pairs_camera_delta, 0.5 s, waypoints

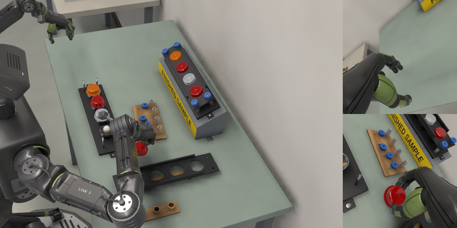R -112 116 1601, -5 71 70, 59 -54 60, 41, tips 15 19 124, 24 75 125, 6 74 125, -9 40 60, -21 40 54. L -469 -322 1918, -4 71 70, -88 31 -36, 62, tips 15 -8 124, 24 -85 125, 7 -85 125, -10 -40 66, -21 -39 60. Base. Camera 1261, 5 -72 -70

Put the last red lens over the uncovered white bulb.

R: position x=-74 y=-88 z=+12 rotation rx=-1.0 ry=+15.0 rz=+14.5 grip=-15 thumb thumb_x=+1 thumb_y=+14 thumb_z=-2 index index_x=-1 index_y=-8 index_z=-1 middle middle_x=+0 middle_y=-7 middle_z=-2 ring ring_x=+0 ring_y=+1 ring_z=-2 little little_x=+0 little_y=+1 little_z=-2 | L: position x=+0 y=+0 z=+2 rotation rx=-0.1 ry=+0.0 rz=+0.0 grip=+1 thumb thumb_x=+0 thumb_y=+0 thumb_z=+0 index index_x=+0 index_y=+0 index_z=+0 middle middle_x=+0 middle_y=-1 middle_z=+0 little little_x=+0 little_y=+0 little_z=-1 | base forward=+0 left=+0 turn_left=+0.0
